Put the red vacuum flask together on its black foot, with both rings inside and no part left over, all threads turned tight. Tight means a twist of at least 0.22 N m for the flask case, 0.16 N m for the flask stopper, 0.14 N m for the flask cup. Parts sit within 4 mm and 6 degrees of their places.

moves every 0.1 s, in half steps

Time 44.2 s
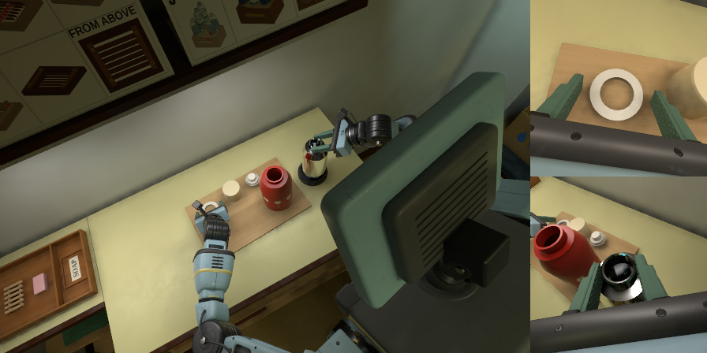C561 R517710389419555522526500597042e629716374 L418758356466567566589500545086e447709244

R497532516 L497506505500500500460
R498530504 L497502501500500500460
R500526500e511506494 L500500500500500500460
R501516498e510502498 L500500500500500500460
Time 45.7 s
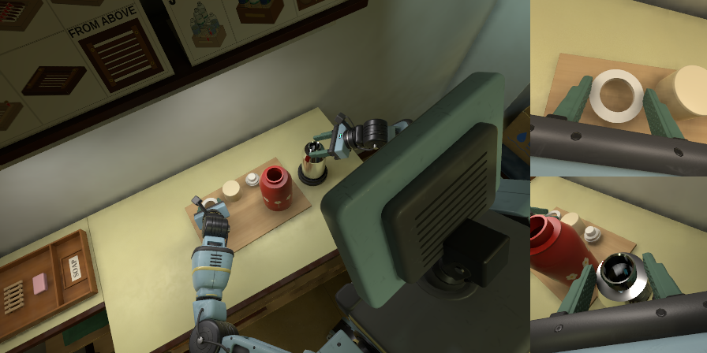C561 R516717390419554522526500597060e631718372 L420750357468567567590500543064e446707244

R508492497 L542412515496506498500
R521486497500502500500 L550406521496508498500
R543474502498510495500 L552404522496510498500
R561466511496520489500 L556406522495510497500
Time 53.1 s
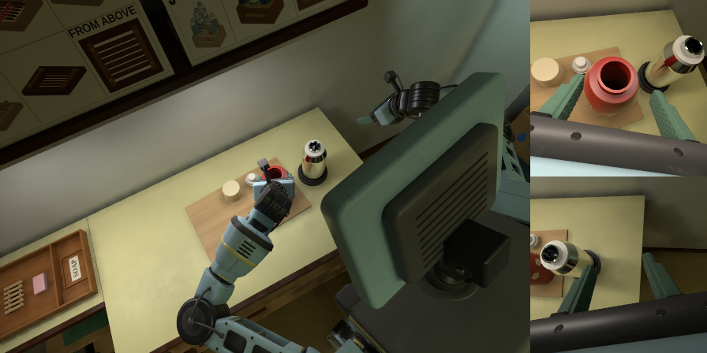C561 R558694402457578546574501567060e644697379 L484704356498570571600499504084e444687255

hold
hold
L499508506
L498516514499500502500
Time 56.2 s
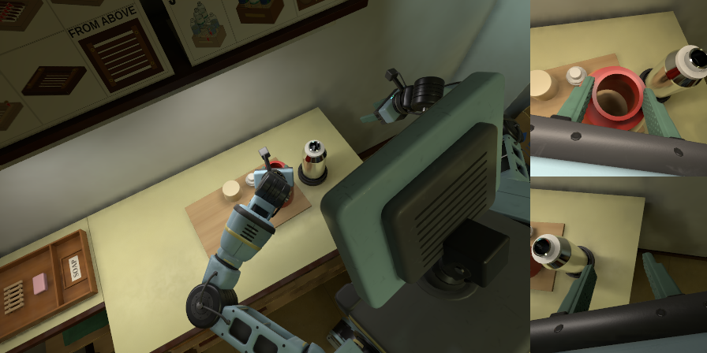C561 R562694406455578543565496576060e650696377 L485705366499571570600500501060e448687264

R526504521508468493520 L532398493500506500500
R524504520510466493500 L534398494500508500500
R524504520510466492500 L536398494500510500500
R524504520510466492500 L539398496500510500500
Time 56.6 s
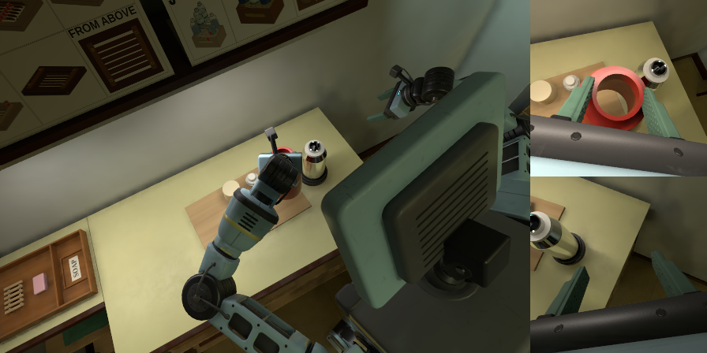C561 R567695410450578537544486589080e659692373 L493683365503572570600500495060e449675269

R524504520510468493500 L542400500502508501500
R526502521510470493500 L548406507502508501500
R524504520507474494500 L553416514500508500500
R519504516506482496500 L556444526500508500500
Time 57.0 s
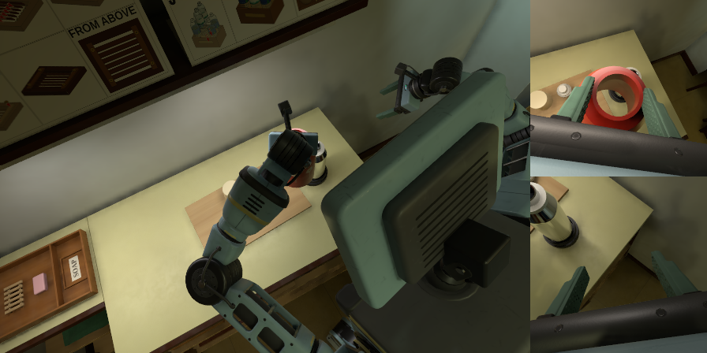C561 R572696414446579530522479595080e665689371 L504663366508572569599500488060e456662277

R513502510503488497500 L558476542502508501500
L551504566502508501500
L543518584500506500500
R500500500 L532528588500506500500
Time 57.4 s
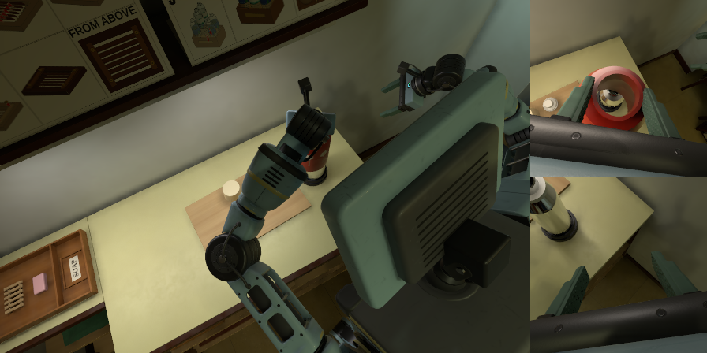C561 R574696416446579529517477596080e666689370 L515662379512572569599501483060e467659288

L523528579500506500500
L513522557
L506514536
L500506515502500501500
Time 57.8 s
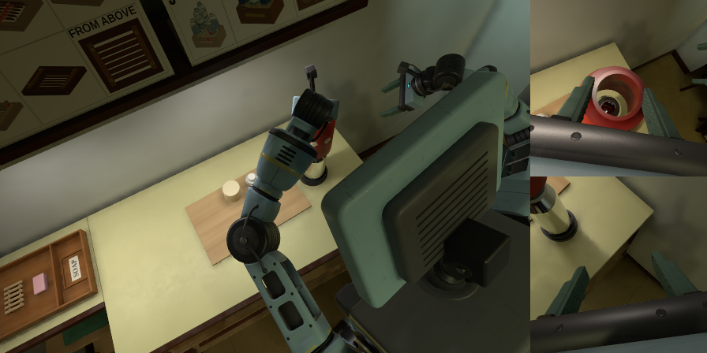C561 R574696416446579529517477596080e666689370 L519667392513572568598501480060e476660294

R500500500
hold
hold
L503510499
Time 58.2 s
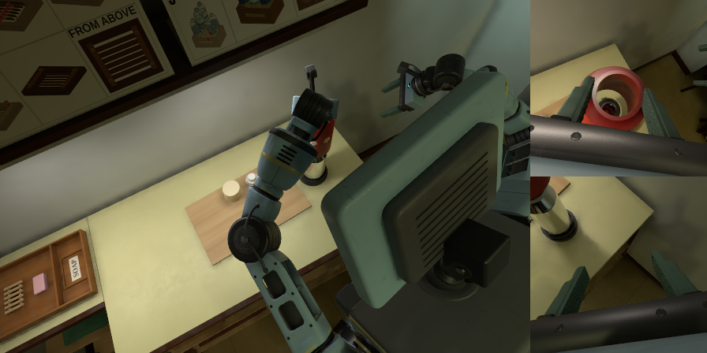C561 R574696416446579529517477596080e666689370 L518667393513572569598501480060e476660294

L505524498501500498500
L503546497
L501568498
L500588500501500498500
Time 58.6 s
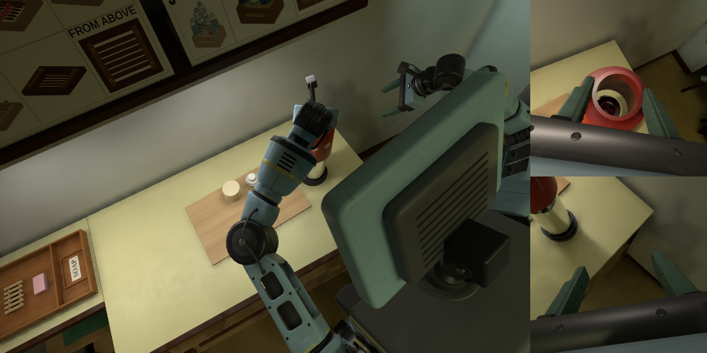C561 R574696416446579529517477596080e666689370 L519677393514571569598500480060e474667294

L501600498
L501602498
L501594498
L501578498
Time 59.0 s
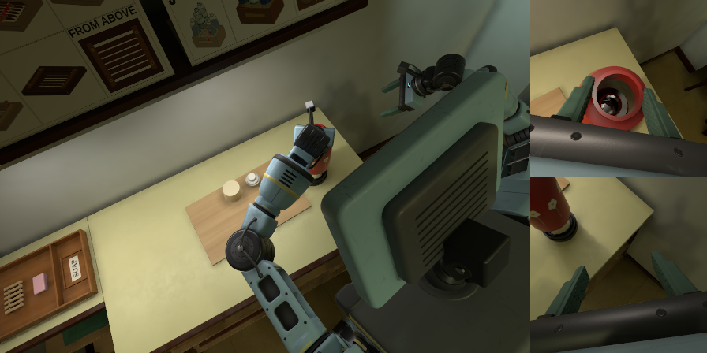C561 R574696416446579529517477596080e666689370 L519698393514571569598500480060e471680292

L503560499
L503540499
L500524500
L498510499
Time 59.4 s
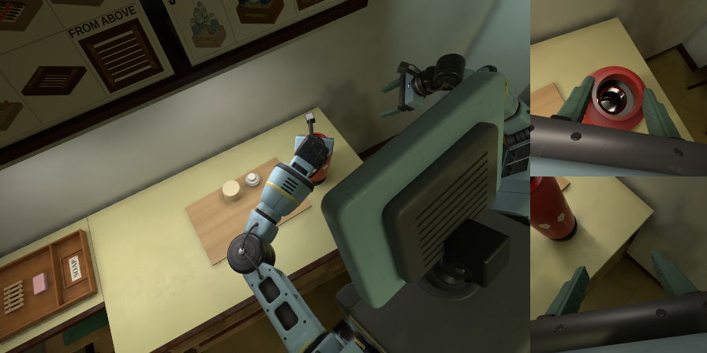C561 R574696416446579529517477596080e666689370 L519708393514571569598500480060e471685291

hold
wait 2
L498498499
L496498500
L494498499
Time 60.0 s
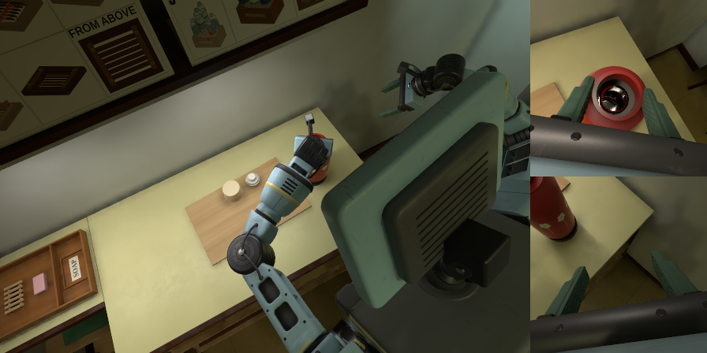C561 R574696416446579529517477596080e666689370 L519709393514571569598500480060e471685291

L496498500
L497498501
hold
hold
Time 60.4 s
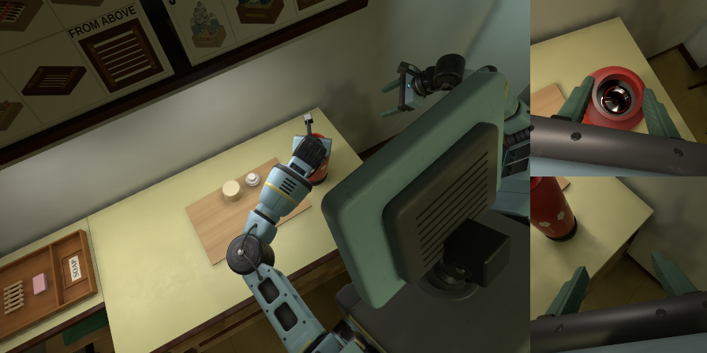C561 R574696416446579529517477596080e666689370 L518709393514571569598500480060e471685290

hold
R500500500519474491500 L501502498
R500500500538446480500 L500506500
R500500500549428474500 L500512500
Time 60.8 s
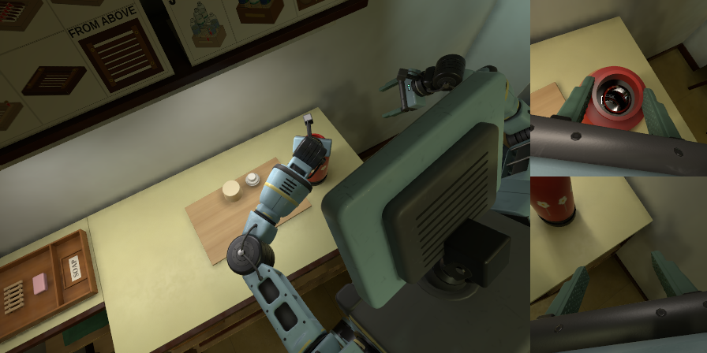C561 R574696416446579529489459590080e666688370 L518709393514571569598500480060e471686290

R500500500555418471500 L500516500
R501500498558414470500 L501518498
R500500500555416471500 L500514500
R500500500545432474500 L500508500
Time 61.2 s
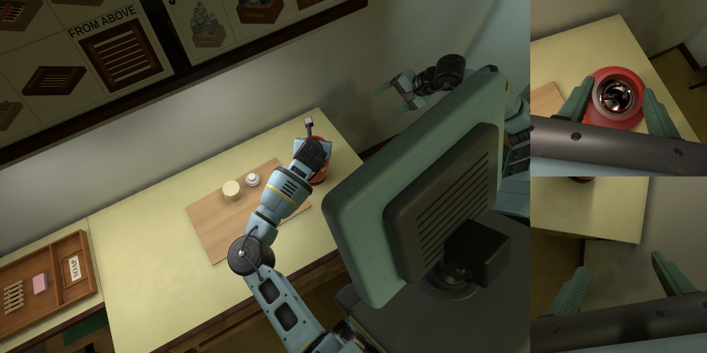C561 R574696416445579529433438542080e667687370 L518712393514571569598500480060e471687290

R500500500533452482500 L498508499
R499500502518474491500
hold
L497510501
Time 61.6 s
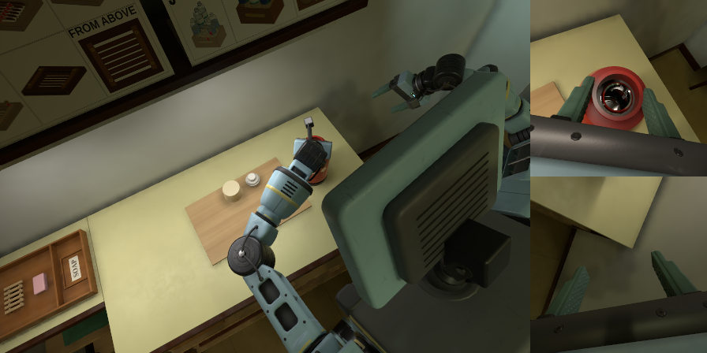C561 R574696416446579529424439523080e667687370 L518712393514570570598500480060e471688290

hold
R498500499 L497510501498500499518
R488502497501498498500 L497506501
R477504492500496496500 L497496501
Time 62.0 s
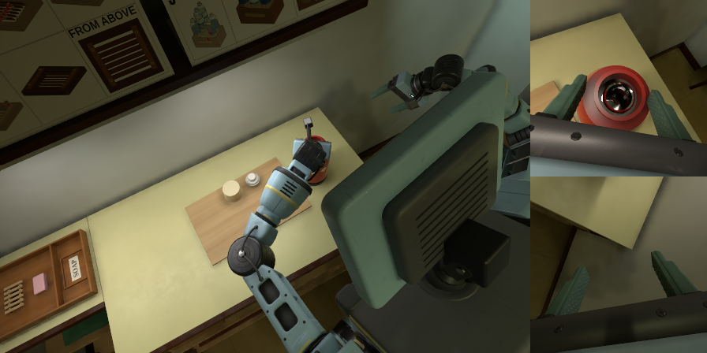C561 R573697415446579528423440522080e666687370 L518713393514571569598500480077e471688290

R458508481499492488500 L500494500
R442510473500488480500 L500494500
R428512469500484476500 L500486500
R427512468499482473500 L496474498
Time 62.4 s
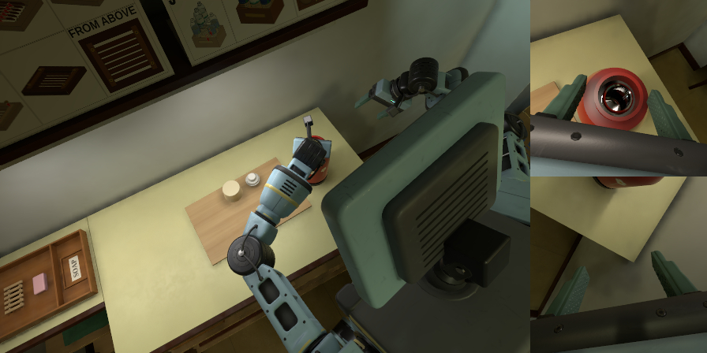C561 R559699409456587523413452515080e649693378 L518710393514571569598500480078e471687290

R431510468497480472500 L481466493502496501500
R435508470497478472500e406486527 L459466488500492500500
R435508470497478474500e419468522 L430476479500488500500e461482471
R436510471494478475500e425456518 L408490471500484500500
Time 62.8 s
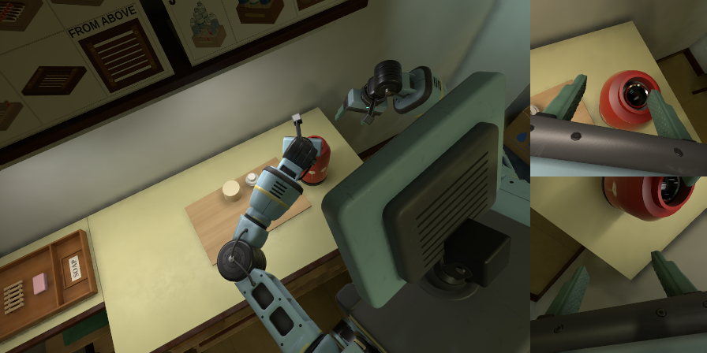C561 R545701403472595515404471501080e628689384 L507704389509571570599500487078e465683287

R437510469494476475500e425452514 L396500467500482500500
R436508471494476475500e421452508 L398504468500480500478
R435508470493478477500e418450502 L406518470500478500500
R431508468490478478500e412448495 L416538472500478500500
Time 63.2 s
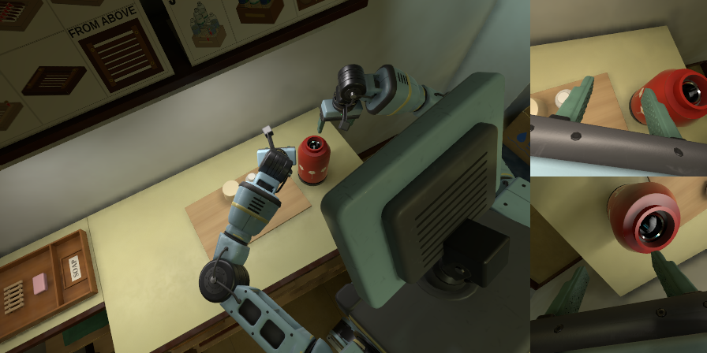C561 R531703396489599506402490484080e611679386 L485707382498571571600500503056e455684276

R431510468491480481500e413452488 L423564476500478500500
R436508472492484483500e422456484 L430580479500478500500
R452506480496488489500e443466485 L439590480500480500500
R471502487498492495500e467480489 L445592481500480500500
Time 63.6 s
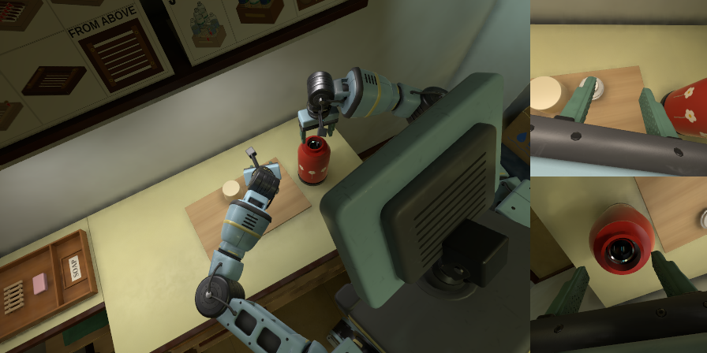C561 R518705391500600501404500473080e594669383 L470725378487571570598500519056e451693268

R487498494 L452586484500482500500
L462580487499486502500
L471556491501490503500
L484538492500494500500
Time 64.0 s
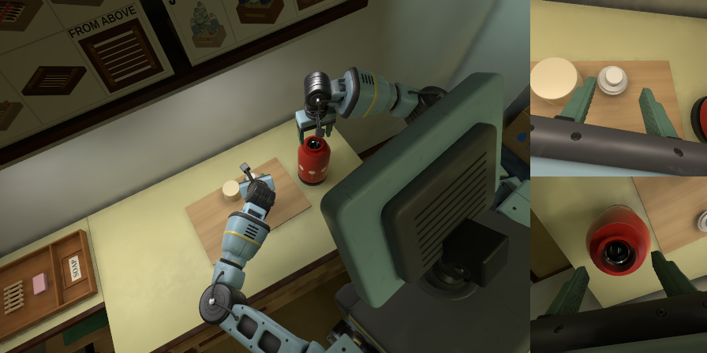C561 R517705390500600501404500473080e592668383 L462740375480570568596500528056e452701264

L493518497
hold
hold
hold
R500508500 L497504505
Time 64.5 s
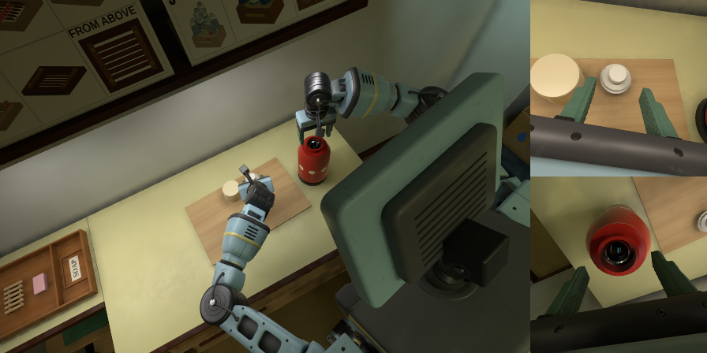C561 R517705390500600501404500473080e592668383 L462741375480571568596500529056e452702263

R500516500 L496512514
R502526501498500499500 L494524522
R502534501 L491530529
R500532500 L491530529
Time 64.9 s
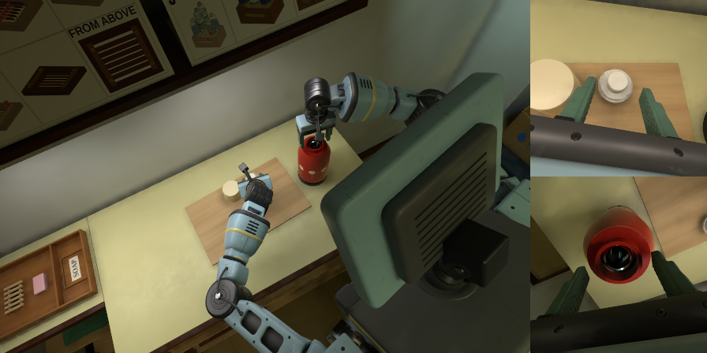C561 R518711390500600500404500473080e593671383 L460746380480571568596500529056e455704267

R500524500 L493526525
R501516498 L493522519
R500512500499500502460 L495516515
R500504500499500502460 L496510509
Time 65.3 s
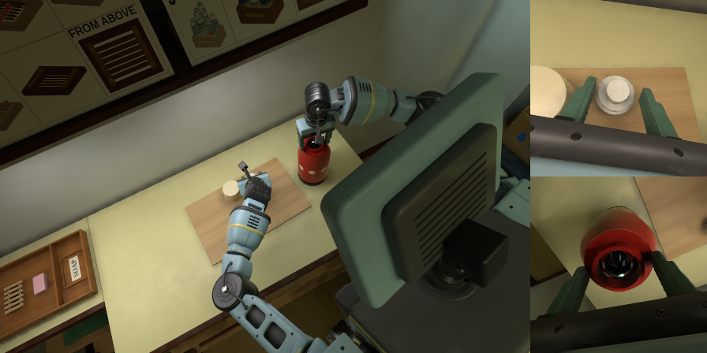C561 R518714390500600499404500473073e593673383 L459751384480571568596500529056e458705271

R500500500500500500460 L499506506
R500500500500500500460
R500500500500500500490
R500500500500500500490
R500500500500500500490 L498500499500500500460
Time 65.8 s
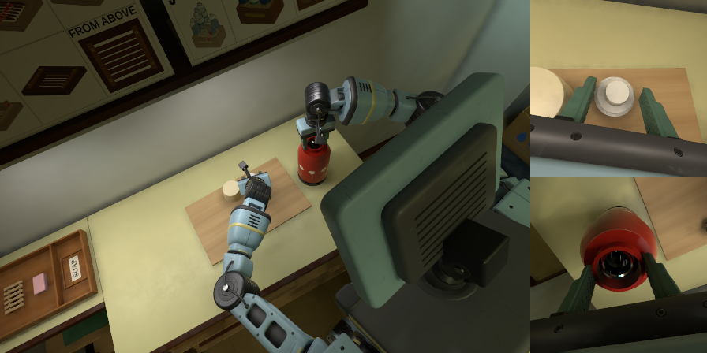C561 R518714390500600499404500473060e594673383 L459751385480571568596500529056e459705272

L500500500500500500460
L500500500500500500460
L500500500500500500460
hold
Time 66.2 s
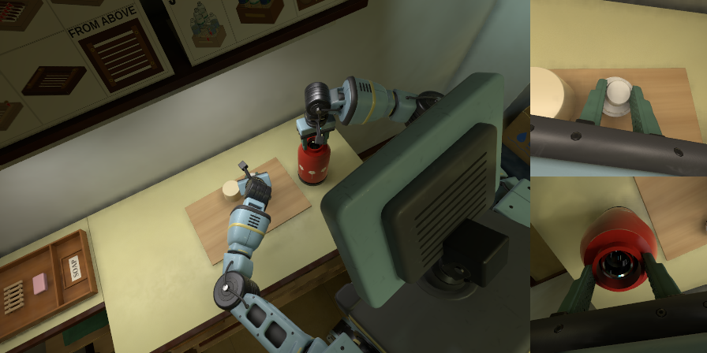C561 R518714390500600499404500473060e594673383 L459751385480571568596500529029e459705271

hold
R500500500500506500500
R500502500500532500500
R500504500501560498500
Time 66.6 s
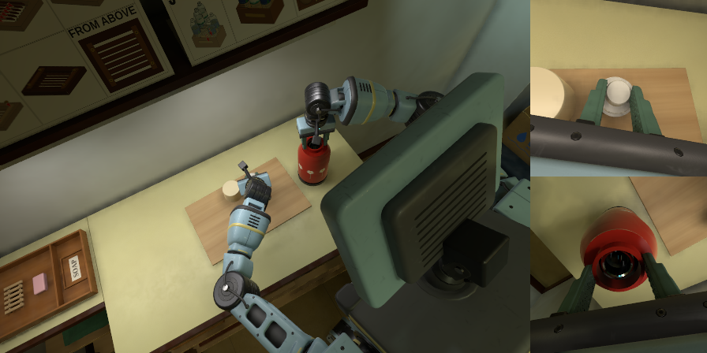C561 R518714390500600499401500489060e594673383 L459751385480571568596500529029e459705271

R500504500501584498500
R500506500501600498500
R500506500501608498500
R500508500502610496500
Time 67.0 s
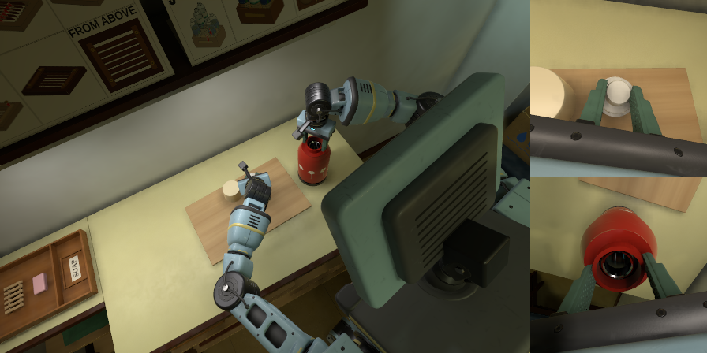C561 R518714390499600500420499560060e594674383 L459751385480571568596500529029e459705271

R500508500499608497500
R500508500499608497500 L499500502
R500508500499608497500
R500508500499608497500
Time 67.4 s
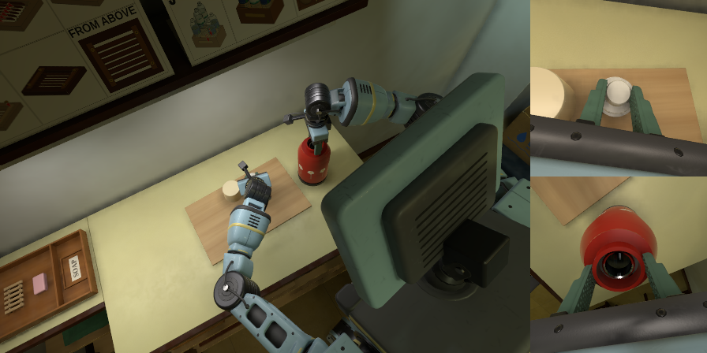C561 R518714390499600500489500599060e593675383 L459751385480571568596500529029e459705272

R500508500499608497500
R500508500499610497500
R500508500498610499500
R500508500501608498500
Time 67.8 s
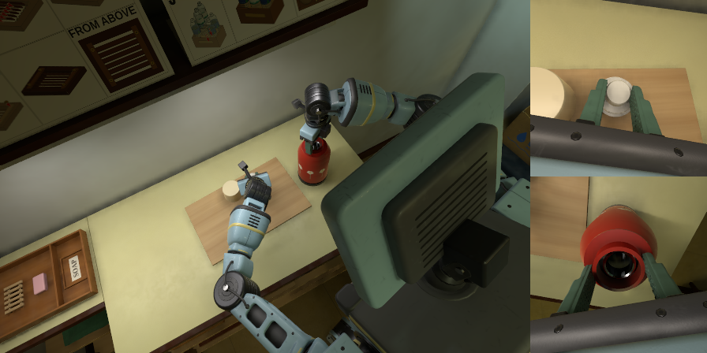C561 R518715390500600500558500582060e593676383 L459751385480571568596500529029e459705272

R500508500501608498500
R500508500501608498500
R500508500501608498500
R500508500499608497500
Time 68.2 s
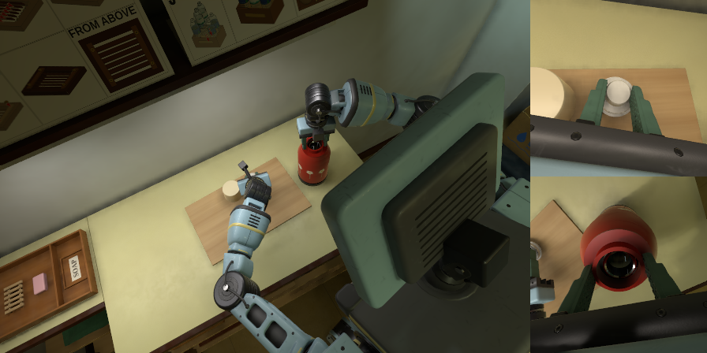C561 R518715390499600500600501504060e593677383 L459751385480571568596500529029e459705272

R500508500499608497500e498500499
R500508500499610497500
R500508500500610496500e500488500
R500508500500606496500e500484500
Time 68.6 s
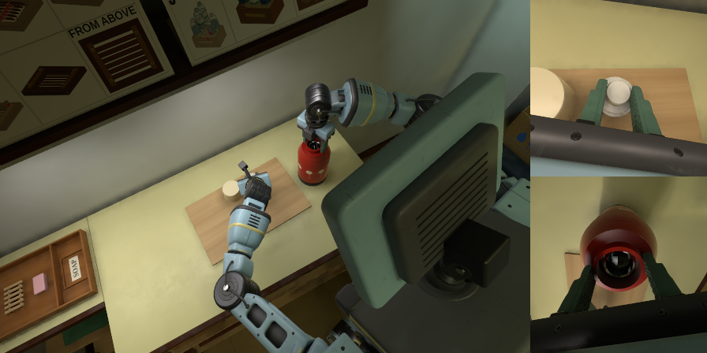C561 R518715390499600500571501429060e593676383 L459751385480571568596500529029e459705272

R500508500499594497500
R500506500499576497500
R500506500498544499500
R500506500498514499500
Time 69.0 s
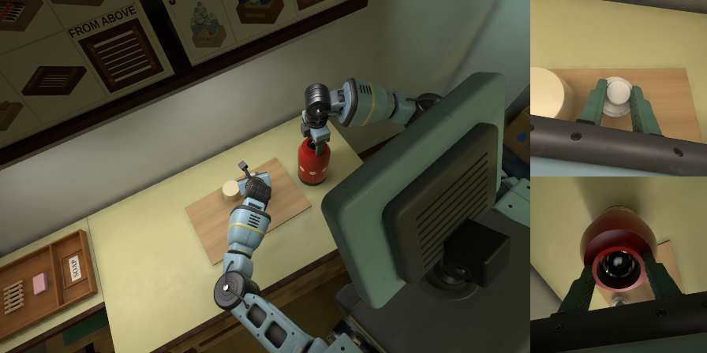C561 R518715390499600500532501405060e593675383 L459751385480571568596500529029e459705272

hold
hold
R500504500498500499515 L502490501501498498500
R500500500 L505478498504496495500
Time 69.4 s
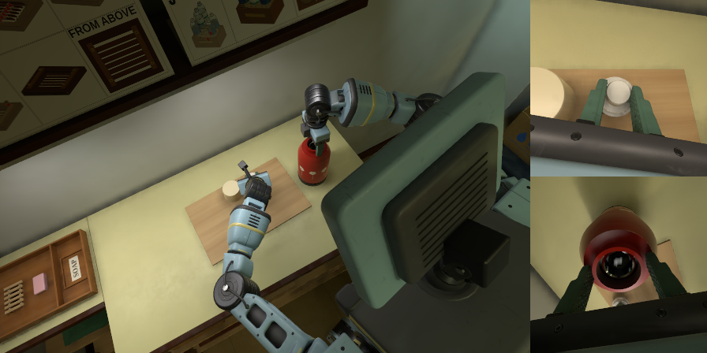C561 R518715390500600500532500405073e593675383 L459750385480570568595499530029e459705272

L514468493510494489500
R500498500500494500500 L524464487514492480500
R500498500500468500500 L532464484516490474500e483506470
R500500500500436500500 L533466482518490471500
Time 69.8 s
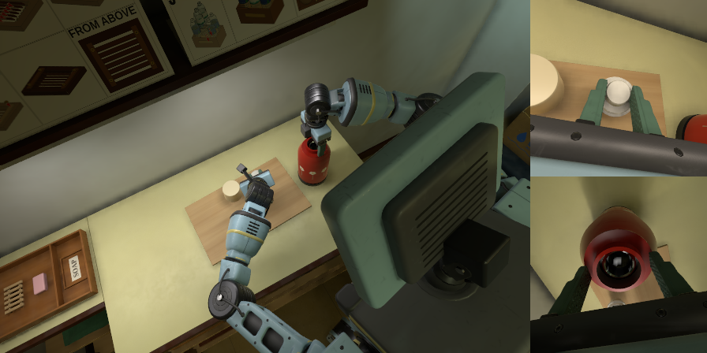C561 R518715390500600500547500412075e593675383 L464742382486565574592480535029e456706267

R500500500499414502500 L532468484516490470500
R500500500497400501500 L531470486514490469500
R500500500500394500500 L531472486515492467500
R500500500500394500500 L529474485513492466500
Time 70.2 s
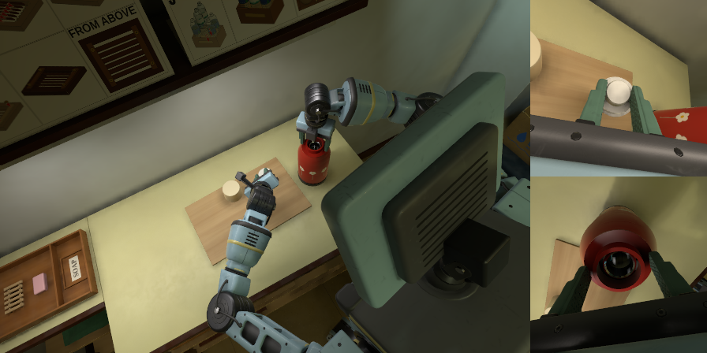C561 R518715390500600500595500468075e593674383 L471736378496559581581455537029e454710260

R500500500499394502500 L526476486513492466500
R500500500499394502500 L527476488511494466500
R500502500499394502500 L528478487510496465500
R500500500500394500500 L528476487510496465500e498512481
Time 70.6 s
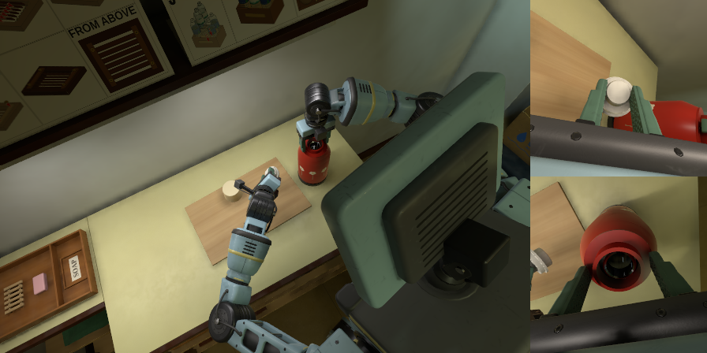C561 R518715390500600500589501546075e593674383 L477730375507552585565432536029e455715255

R500500500500394500500 L526478486507496466500
R501500498499394502500 L526478488505496465500
R500500500499396502500 L526478488505498465500
R500502500499396502500 L526478486503498464500
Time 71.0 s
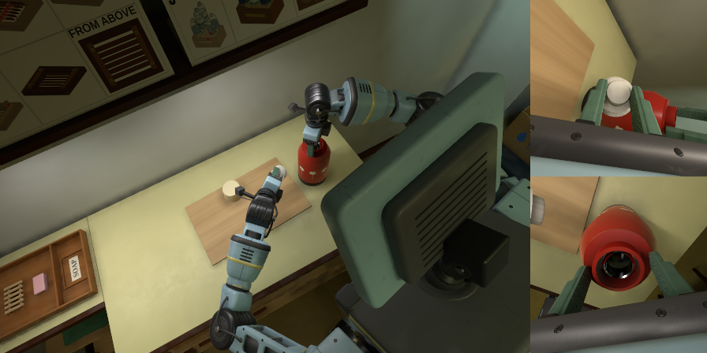C561 R518715390500600500529500596075e594674383 L483725372518545588543416534029e455718252

R500500500500394500500 L526478488503498464500
R500500500500394500500 L526480488502500463500
R500500500499394502500 L526480486502500463500
R500500500499394502500 L526478486499500464500
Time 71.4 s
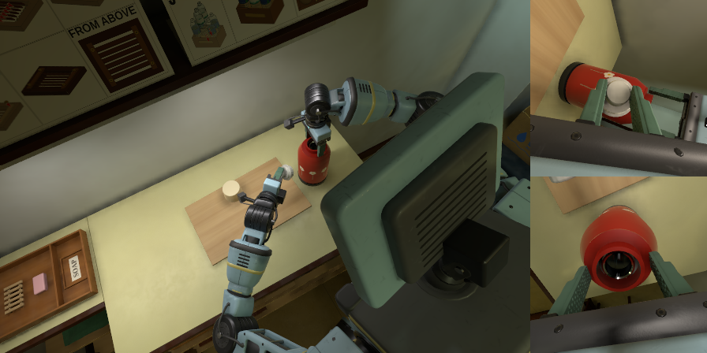C561 R518715390500600500451500587075e594674383 L489721369529537588518407533029e456721249

R500500500500394500500 L526478486497502463500e501504489
R500500500500394500500 L527478484497504463500
R500500500499394502500 L527478484497504463500
R500500500497394501500 L529478485494504464500
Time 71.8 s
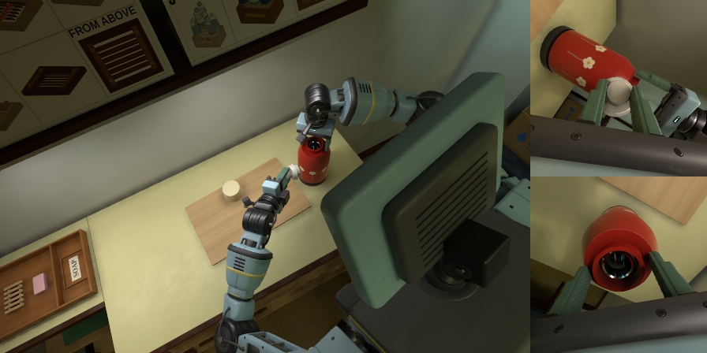C561 R518715390500600500403500525075e594673383 L495716366540530586493407536029e457723247

R500500500500394500500 L529476485494504466500
R500500500500394500500 L528476482492504465500
R500500500499394502500 L531476481493506464500
R500500500499394502500 L531474481492506465500
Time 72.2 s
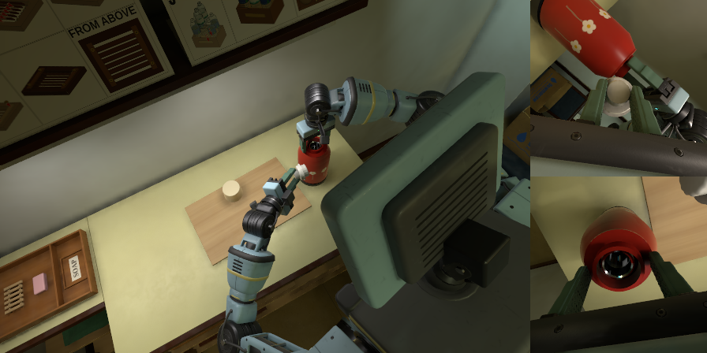C561 R518715390500600500415499448075e594673383 L501710362551523583470414542029e458725246

R500500500500394500500 L531474481490506469500
R500500500500400500500 L528476482490506473500
R500500500500424500500 L521482488494504480500
R500500500500452500500 L515488491497502488500
